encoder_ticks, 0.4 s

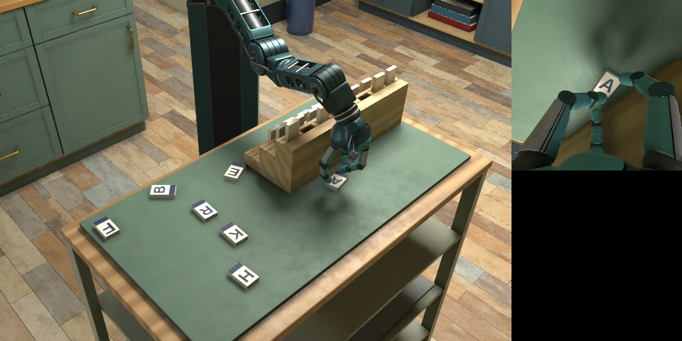R joints -32 56 53 17 -73 155, 590 362 905, 0 0 -100, -53 -85 0, 52, tips 0 9 141, 41 24 152, -41 23 152. Torso joints 610. Base. Camera 1662 196 1776, -77 -4 -63, -5 100 0
1678,2684,2656,2242,1217,3807,52,0,9,141,41,24,152,-41,23,152,610,0,0,2048

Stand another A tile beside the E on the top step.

1680,2675,2630,2247,1250,3795,53,0,9,139,40,23,152,-40,23,152,610,0,0,2048
